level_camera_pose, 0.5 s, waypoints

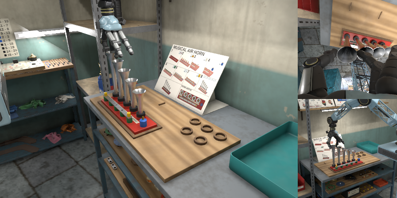R -196 236 1082, 0 100 -1, 66 0 -75, 57, tips 0 -41 176, 30 124 157, 0 39 178, -30 124 158. Base. Camera 523, -2 42 91, 100 4 0
R451559521500600499566500425057t500500500i500500500m500500500r500500500 B500500500

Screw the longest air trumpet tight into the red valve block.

R451559521500600499599500511058m500501500
